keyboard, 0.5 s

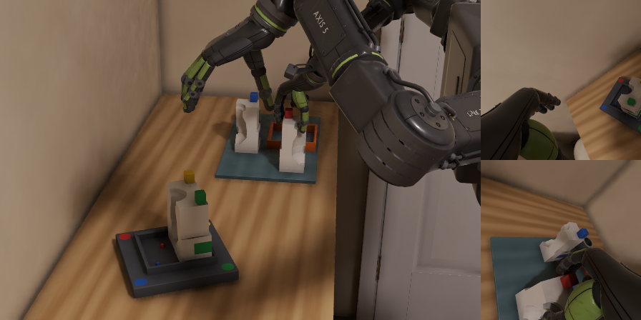R 125 696 1654, 0 100 0, -62 0 79, 58, tips 15 10 124, 24 85 126, 7 81 126, -10 40 66, -22 39 60. L -13 414 1062, 0 100 0, 99 0 -12, 96, tips 15 12 123, 21 -106 124, 4 -106 125, -13 -107 122, -28 -104 102. Base. Camera 823, 0 43 90, 100 0 0

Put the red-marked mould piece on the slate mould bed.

R> d1 f4 x9 index 0 -8 0
